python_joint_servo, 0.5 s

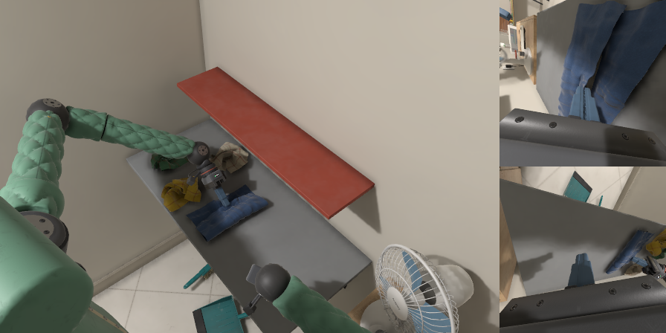R joints 80 32 -105 128 -130 58 -104, 551 85 123, 23 43 -87, -54 80 25, 0. L joints 65 76 -96 98 139 -50 -8, 642 449 41, 4 -77 -64, -3 64 -77, 2. Torso joints 752. Base. Camera 208 -330 1164, 39 57 -72, 82 -57 0
right.servo_j([1.397, 0.554, -1.829, 2.240, -2.276, 1.006, -1.807])
right.gripper.move(0.000)
left.servo_j([1.137, 1.331, -1.678, 1.718, 2.432, -0.881, -0.143])
left.gripper.move(0.002)
torso.move(0.752)
base.move(0.000, 0.000, 0.000)

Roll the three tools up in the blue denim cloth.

left.servo_j([1.132, 1.334, -1.677, 1.707, 2.433, -0.887, -0.143])
left.gripper.move(0.000)
